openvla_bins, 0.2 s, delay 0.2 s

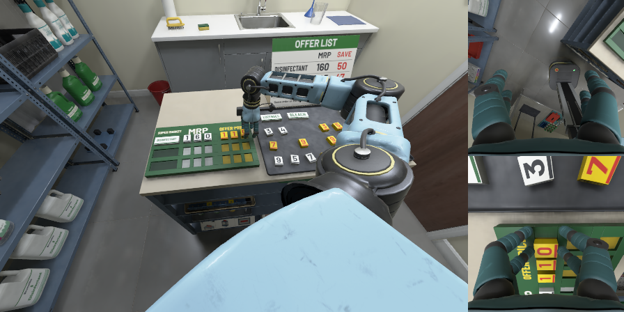R 63 -108 671, 0 58 81, 12 81 -58, 38, tips 19 -27 131, 19 27 131, -19 26 131, -19 -27 131. L -478 86 246, 0 58 81, 77 -52 37, 112, tips 19 66 131, 19 -66 131, -19 -66 131, -19 66 131. Base. Head -40 54. Camera 528, 0 -58 -81

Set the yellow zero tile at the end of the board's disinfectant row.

128 129 129 128 128 128 88 128 128 128 128 128 128 128 128 128 128 127 128 128 128 128 128 128 128 255 128 128 128 128 128 128 128 128 128 128 128 128 128 128 128 128 128
